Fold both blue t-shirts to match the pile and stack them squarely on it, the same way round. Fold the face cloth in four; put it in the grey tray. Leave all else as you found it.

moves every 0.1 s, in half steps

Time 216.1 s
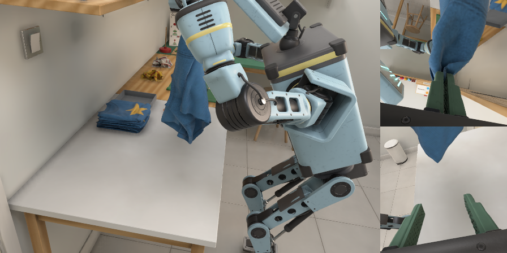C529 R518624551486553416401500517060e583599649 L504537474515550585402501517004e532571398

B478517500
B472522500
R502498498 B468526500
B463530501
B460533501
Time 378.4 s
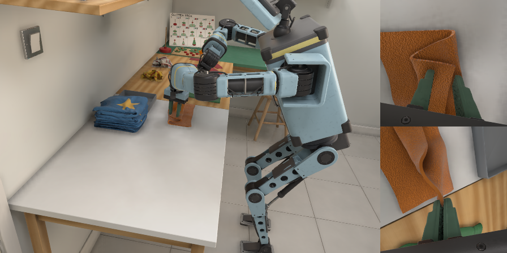C529 R507653615450586509415449515003e560581679 L493670576496600502409495541029e521600503

L500518500
hold
L500504500
hold
hold
L500502498500500500497
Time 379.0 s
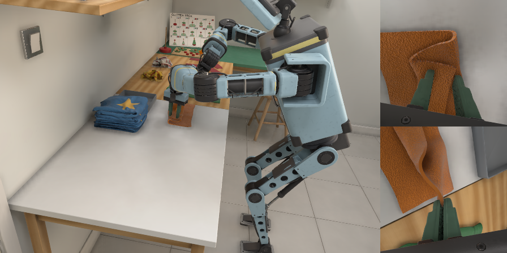C529 R507653615450586509415449515003e560581679 L493672576495600502409495541029e522602504

L502502498e498494502
L502502498498500498497
L504502499499500496500
L504502499499500496495
L505504497
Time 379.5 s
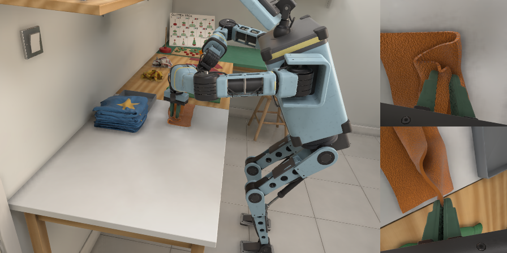C529 R507653615450586509415449515003e560581679 L494672575498600501409497541019e521601504

L505502497498500498496
L505502497499500496500
L504502499499500496496
L504504499499500496500
L506504499499500496496
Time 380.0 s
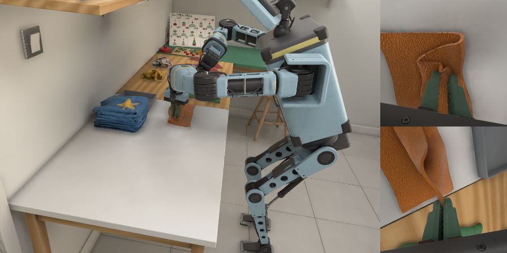C529 R507653615450586509415449515003e560581679 L495672575501600500409501541011e521601504

L507504497497500495500
L505504497496500497497
L505504497498500498500
L505504497499500496500
hold
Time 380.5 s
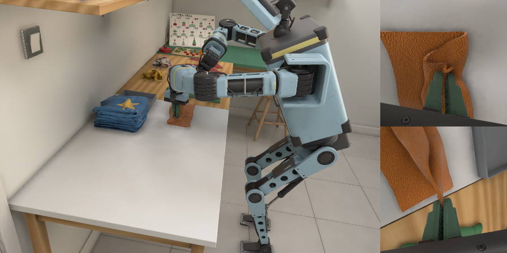C529 R507653615450586509415449515003e560581679 L496672574503600499409504541006e522601505

L502502500499500496500
hold
hold
L502488498500500502500
L502474498501500504500
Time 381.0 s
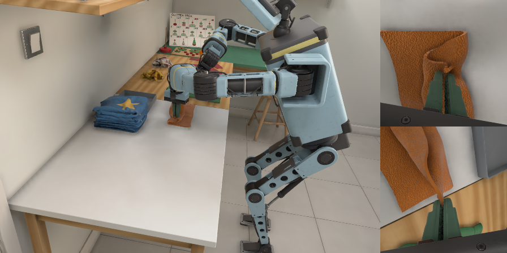C529 R507653615450586509415449515003e560581679 L496670574504600498409504541005e521601505

L502466498503500507500
L504466499503500507495
L502478498
L500492500
hold
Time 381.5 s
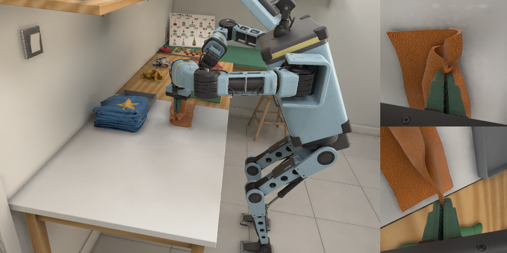C529 R507653615450586509415449515003e560581679 L496664574500600500409500540003e521598502

hold
hold
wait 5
L496490497501496504500
L493480493503492507500
L490474488503490507500
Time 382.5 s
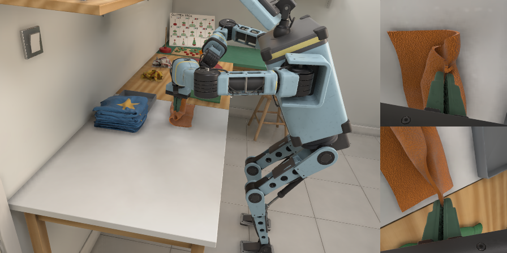C529 R507653615450586509415449515003e560581679 L496662573497600501407497537003e521597501

L490476488503488507500e498478486
L490476488503488509500e501478482
L491478491501490506500
L495484495501494504500
L498496498
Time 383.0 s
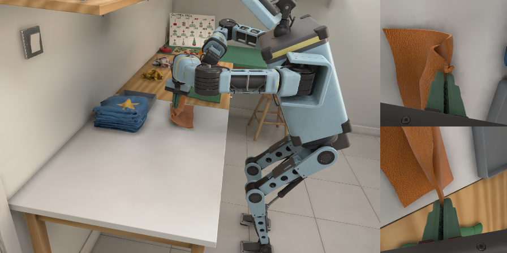C529 R507653615450586509415449515003e560581679 L493657571492600503405491529003e521593497

hold
hold
L500502500500498500500
R500504498500498502500 L495514495499492496500
R503508494499494504500 L489528492498486490500
R503510494499492504500 L487534490498484488500
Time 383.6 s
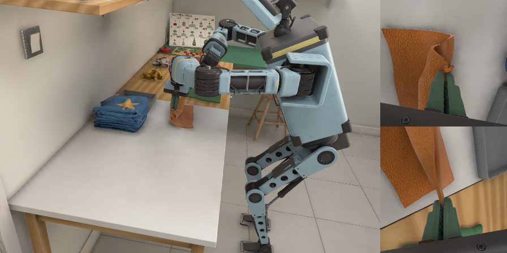C529 R507654614449586508415448513003e560582679 L492659570495600501403495524003e521594498

R503508494501492504500 L489534490498484490500
R509512495501494506500 L502530490497488495500
R513514496501496508500 L513524492498492498500
R514516498500496510500 L520522491500492500500
R512514498501496508500 L519520493500492500510
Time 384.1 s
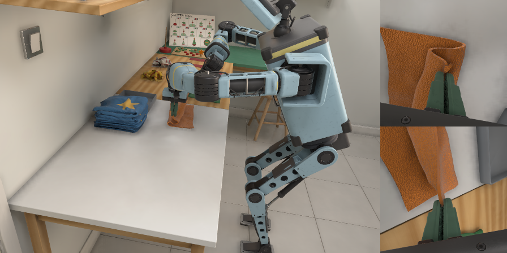C529 R509657613443582506418443508003e561585680 L493667568500600500401500514003e522599497

R509508497501496506500 L513512494500494500506
R502502500 L509504497500498500511
R500500500500500500500 L504500499500498500500
L504500499
R504506499500498502500 L513500496500498500500
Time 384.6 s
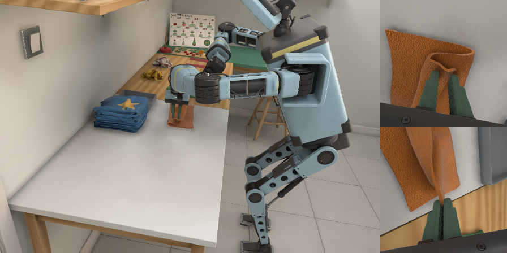C529 R511658613441581505419441507003e561586680 L496669567500600500401500511016e522600496

R508512499501498506500 L522500491500496500500e500494484
R510514498501498508500 L526502488500494500500e501494482
R510514498501496508500 L526500488
R510514498501496508500 L526500488500496500500
R510514498501498508500 L526500488500496500500
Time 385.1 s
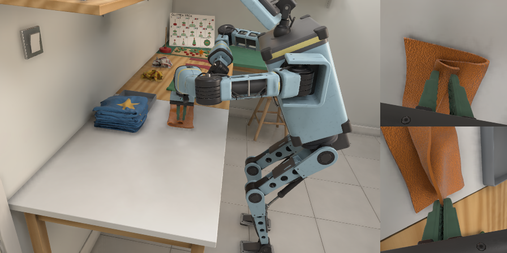C529 R513662612436577504423436505003e561590681 L502669564500600500400500507016e522599491

R509514497501498506500 L526500490500496500500
R510514498499498506500 L526500488500496500500
R508516499499498508500 L528504488
R508516499501498508500 L530506490
R508516499501500506500 L530506490
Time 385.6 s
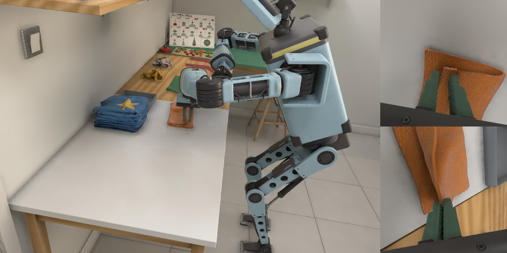C529 R516666612431573503427431503003e562595681 L510669561500600500400500505016e523600486

R507516497501500506500 L530506488
R506518499501500506500e497514495 L530506488
R506514501501500506500e497510495 L530506490e502496490
R506508501 L531504493
L531500495
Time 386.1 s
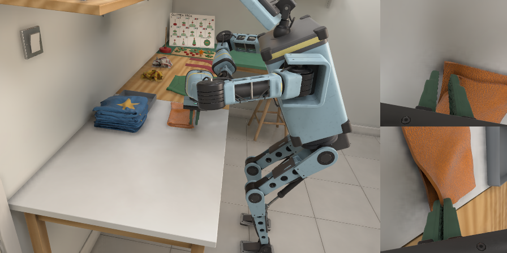C529 R517670612428569503431428503003e561598680 L518671558500600500400500505016e524600483

L531500497
L529498496500500502507
L521476497500500514500
L512450498500500526511
R500500500 L510436500501500535500
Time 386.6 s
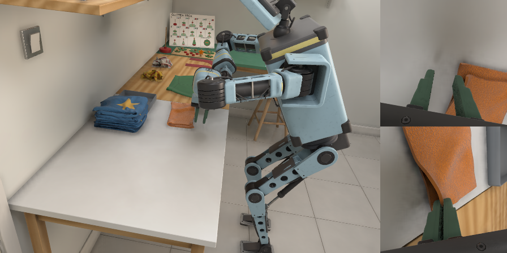C529 R518670612428570503431428503003e561598680 L524665558490599500401490505031e524597482

L510440502501500533500
L504462501501500520500
L500486500
hold
hold
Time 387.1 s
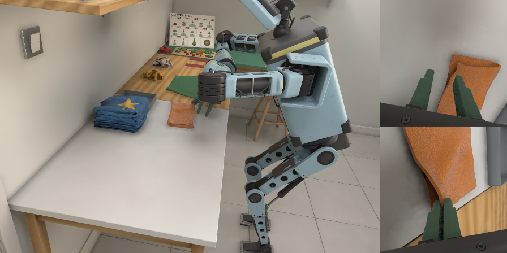C529 R517670612428570503430428503003e561598680 L526657558474597501403474504031e523592483

R500502500 L485510506499500492492
R500504500 L470518514500500486485
L463522517501500482500e499506508
R498504500 L463520515499500482493
R500504500 L463520515498500484500
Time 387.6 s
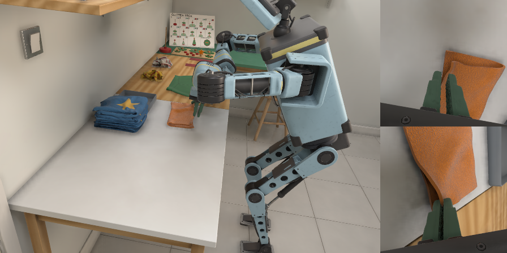C529 R517670612428570503430428503003e561599680 L518661561486599500401486504008e523594484

R500504500 L463520515500500484493
R500504500 L463520515501500482500
R500504500 L468520513500500484500
R500504500 L478520509500500490500
R500504500 L491522503
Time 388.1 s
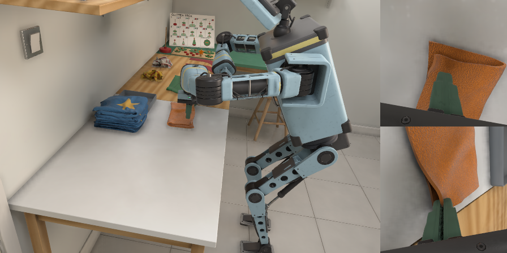C529 R517672612428570503431428503003e561600680 L510667564500600500400500504000e522598489

R500504500 L500522500
R500506500 L500520500
R500506500 L498522500
R500506500 L500522500
L501512496
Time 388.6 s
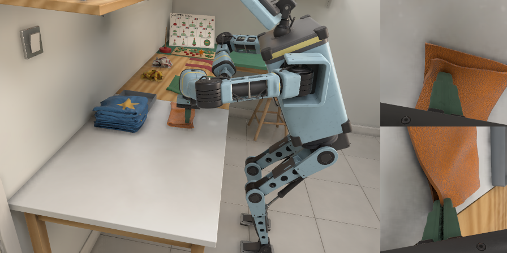C529 R517673612428569503431428503003e561600680 L510672564500600500400500504000e523602490

L501504492
L502502488
L502502486
L502502486
R500504500 L502502488
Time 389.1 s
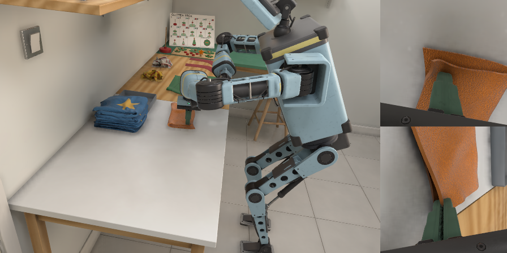C529 R517673612428569503431428503003e561600680 L510673562500600500400500504000e523602487

L502502488
L502502488e502494490
L502502490e499490494
Le500498498
hold
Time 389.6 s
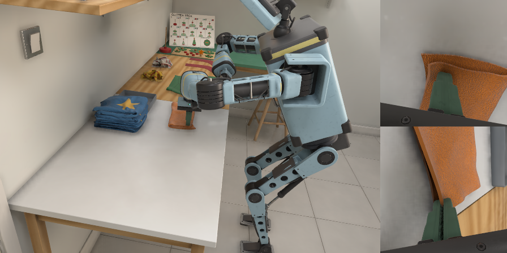C529 R517673611428569503431428503003e561601679 L511673559500600501400500504000e524601485

hold
hold
L498500498
L498498498
L498494498498500500520
L500470498
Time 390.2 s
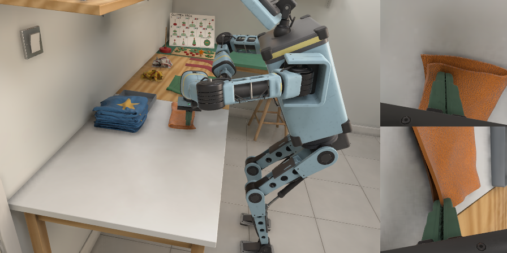C529 R517673611428569503431428503003e561600679 L510672559500600500400500504007e524601485

R500504502500500500510 L501444496500502500516
R500500502500500500505 L508438475500506500500
R500498502500500498505 L518448450500510500504e512464445
R500498500 L522454437500510500500
R500494500500500498508 L522454435500512500503
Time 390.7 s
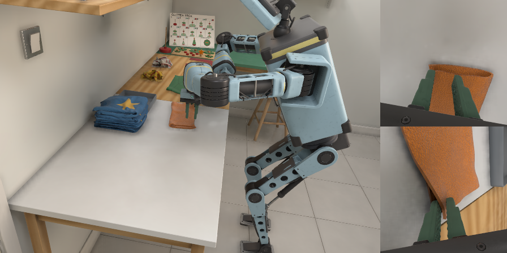C529 R517672612428569503431428503010e561600680 L514658550500600500401500510027e526592475

R500492500 L522454437500512500500
R500494500 L520456436500510500507
R508494499 L518460436500506498500
R520494499 L514466433498502498506
R526496500 L514470435
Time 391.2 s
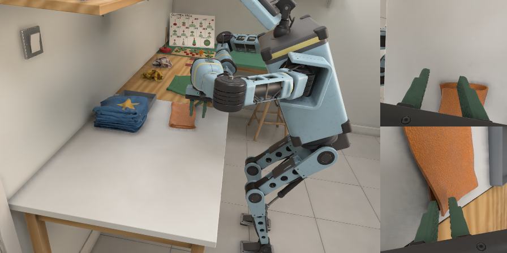C529 R519670611428570503430428503016e562599680 L519647532500600500402500517043e535587457

R526496500 L512470437500500500507e543482444
R524496500 L512470435
R525494498500502500503e498498500 L512470437
R517484493497512493500e488490486 L512478451
R508472485496520485504 L510486463498500500504
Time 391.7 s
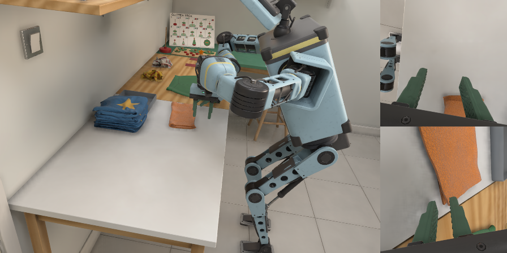C529 R525669611429570504430429504019e561599680 L521640517500600501401500517050e547584443

R503466482495524481500 L509492469
R503464482495526481500 L507492471
R503464482495526481500 L509492471
R505464483495526481505 L509492471500500500504
R505464483495526481500 L509490469
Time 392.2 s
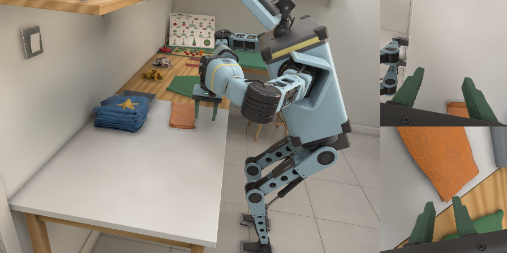C529 R526658606446583516422444527027e556595673 L524637508500600500402500518058e554584437

R505462481495524481503 L509490469
R505462481495524481500 L509492471
R505466483495524481500 L508492473
R502480488 L507494483
R501492496499504496500 L503498494500500500503
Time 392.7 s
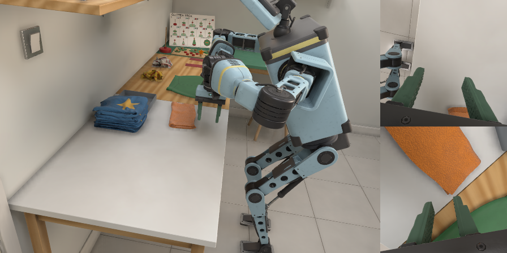C529 R528650601463591521421458545030e552592667 L526635501500600500402500517058e561585433

R500500502500502500500
hold
hold
R500500498
hold
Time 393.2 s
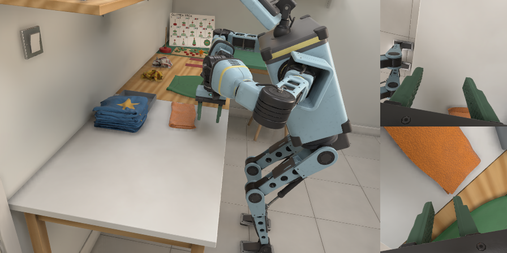C529 R528650601463591521422458546030e552592667 L526635501500600500402500517061e561585433

R500500500
hold
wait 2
R491506482496512497500e491502482
R483512465491526495500e482508461
R479514454489532494500
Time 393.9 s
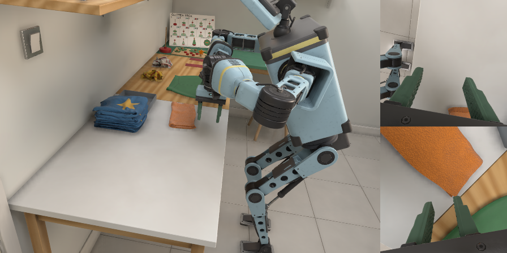C529 R526651598467592522426461554030e550593663 L526635501500600500402500517061e561585433

R478514456491530495500
R480514457491530495500
R480514457491532495500
R480514457489532494500
R478514456488530496500
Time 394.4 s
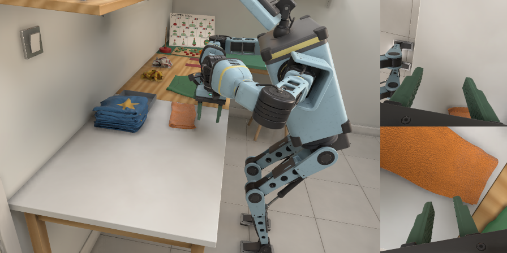C529 R521654587478595522441469575030e546598650 L526635501500600500402500518061e561585433

R478514456490530497500
R479514454491530495500
R479514454489530494500
R478516456489532494500
R478514456490532497500
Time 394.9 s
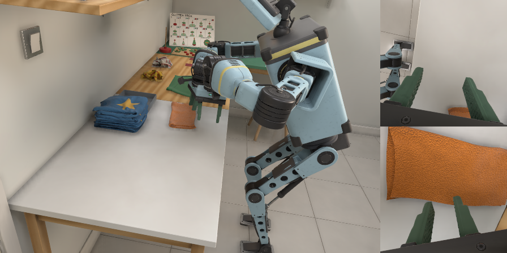C529 R515658575488598517464480591030e544603638 L526635501500600500402500517061e561585433

R481514455490530497500
R479512454489530494500e499506455
R479514454489530494503
R479514454490530497500
R482514457490528497500
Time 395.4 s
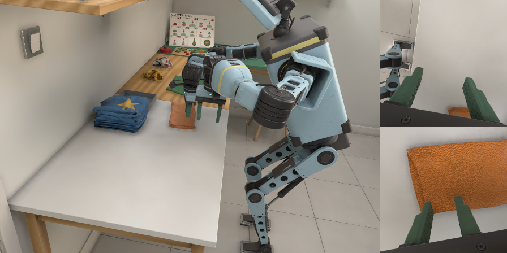C529 R509662562498600510494490599033e544606626 L526635501500600500402500517061e561585433

R488506472494518497500
R495502491
hold
hold
hold
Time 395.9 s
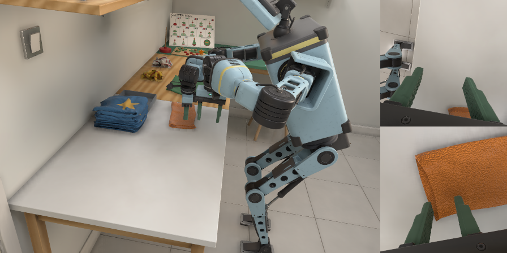C529 R507663559500600507502493600033e545607622 L526635501500600500402500518061e561585433

hold
R500516498
R498532498
R498540498
R498536498
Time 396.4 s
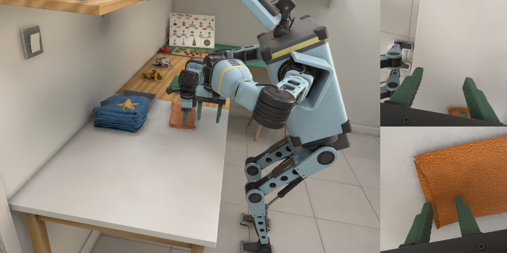C529 R507670558500600507501493600033e545610621 L526635501500600500402500517061e561585433

R500528498
R500520500
R500516500
R500514500
R500508500500500500497
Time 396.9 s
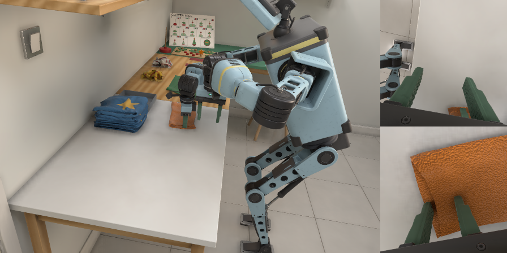C529 R507674558500600507501493600033e546613620 L526635501500600500402500517061e561585433

R500506500
R500506500500502500490
hold
R500506500498500500509
hold
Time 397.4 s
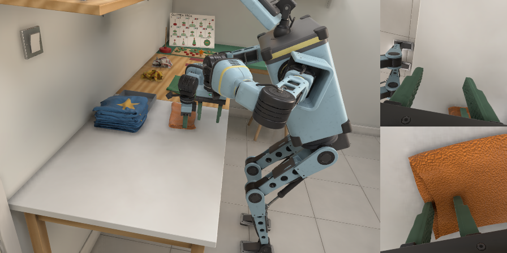C529 R507674558500600507502493600032e546613620 L526635501500600500402500517061e561585433

hold
hold
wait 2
R501504504502500500496
R501504506504500499492
R501506508504500499500
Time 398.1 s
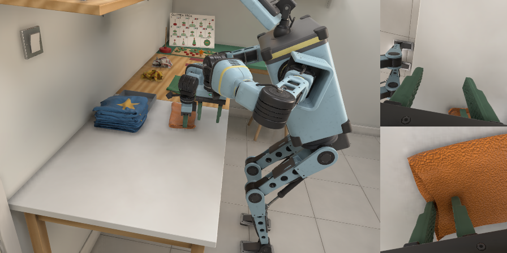C529 R507674558500600507502493600025e546613620 L526635501500600500402500517061e561585433

R499506506504500501495
R499504508
R501504508504502499495
R501506508504502499500
R501506506506500499495
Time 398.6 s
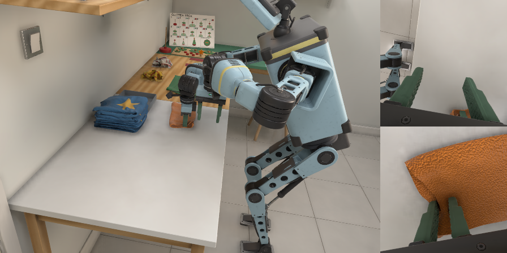C529 R507674559500599511502489599017e546613620 L526635501500600500402500517061e561585433

R501504508506500499500
R499506508506500499496
R499506508508500499500
R501504506510500500497
R501506506
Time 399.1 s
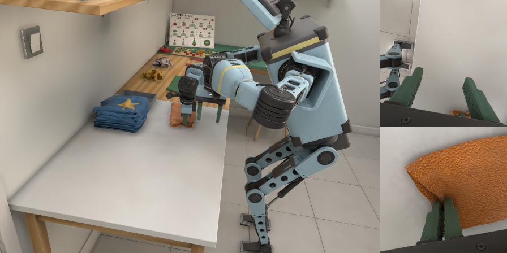C529 R507674561500599517502483599005e546612617 L526635501500600500402500517061e561585433

R499506504504500501500
hold
hold
R499506504500502498490
hold
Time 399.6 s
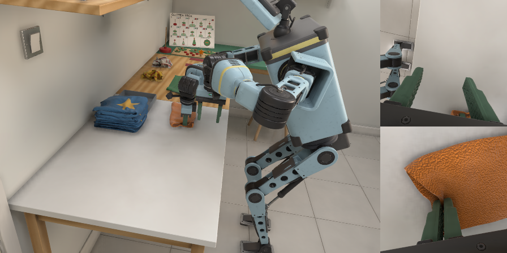C529 R507674561500598518501482598004e546612617 L526635501500600500402500517061e561585433

R500506502502500500500
hold
hold
R501498504496500499500
R501482508488500500500e493490535
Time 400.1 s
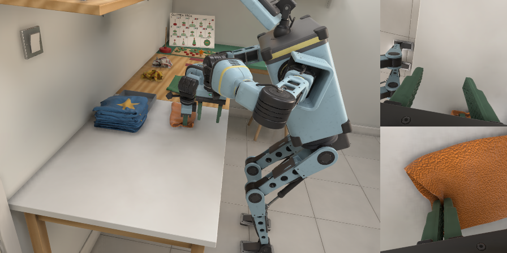C529 R507674561500598518501482598004e546611617 L526635501500600500402500517061e561585433

R500470510484500500500
R500462510482500499500
R501472506486500500500 L500500500
R499486504
R500498500498500500500
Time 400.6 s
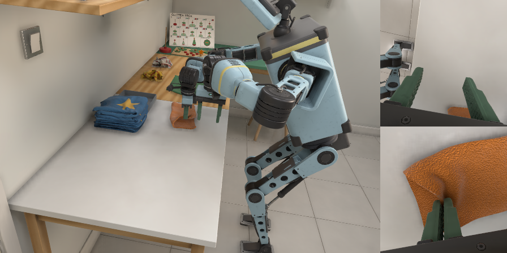C529 R507667563500600506501494600004e545609627 L526635501500600500402500517061e561585433

hold
R500500500
R500502500
R499512494
R500520488
R500524486502502500500
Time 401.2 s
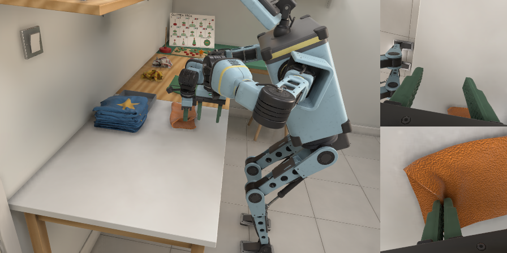C529 R507670561500600506501494600004e545611626 L526635501500600500402500517061e561585433

R500522488502500500510
R500514490502500500500
R499504492500500500522
R499500492
R501500492500500500515
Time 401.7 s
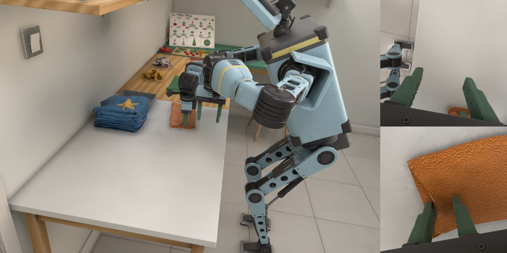C529 R507672559500600507502493600034e546612622 L526635501500600500402500518061e561585433

R501500492
R499500492500500500514
R499498492498500500500
R499500492
hold
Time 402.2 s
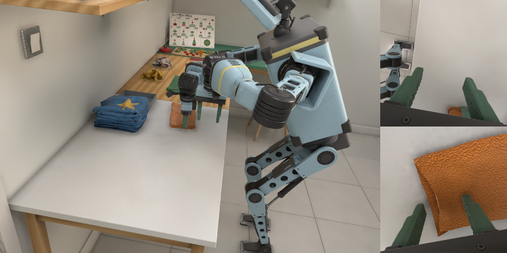C529 R507672557500600506502494600056e546612620 L526635501500600500402500517061e561585433

R500500498
hold
hold
R500506500502500500500
R500514500
R500516500504500501500
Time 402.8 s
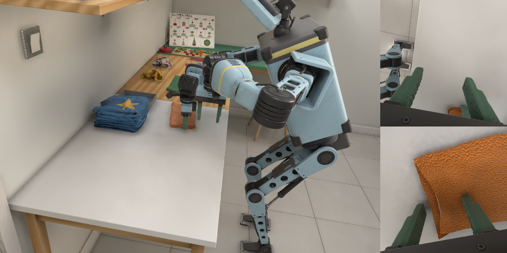C529 R507674557500600507502493600056e546612619 L526635501500600500402500517061e561585433

R500514502504500501495
R500508502
R501506504502500498493
R501504508504500499500
R501504506504500501494
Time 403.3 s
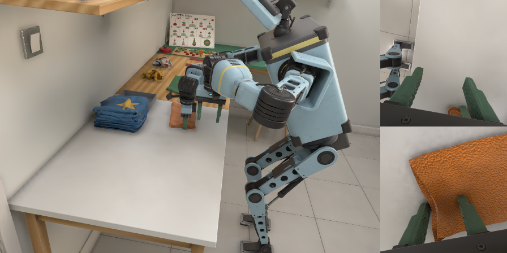C529 R507675558500599511502489599039e547612618 L526635501500600500402500517061e561585433

R499504508
R501504508502500498494
R500504510504500499500
R501506508506500499500
hold
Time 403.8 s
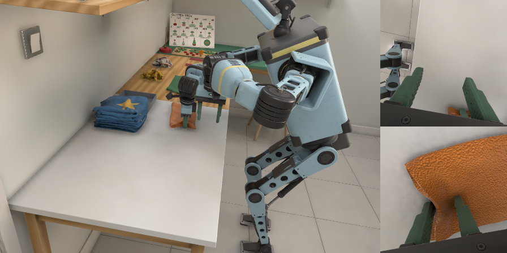C529 R507675559500599514501486599032e546612617 L526635501500600500402500517061e561585433

hold
R499506508504500501494
R498506510508500499490
R500506510508502499500
R500506510506502499490
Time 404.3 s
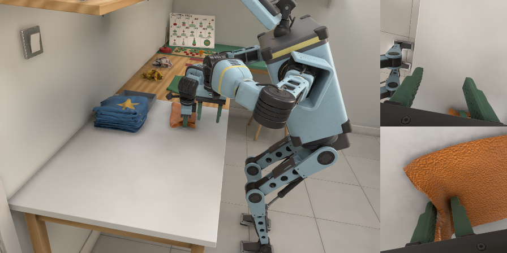C529 R507675560500598519502481598018e547612616 L526635501500600500402500517061e561585433

R500506512506500501490
R500508510502500500494
R500508510
R501508508
R499508506500500498494
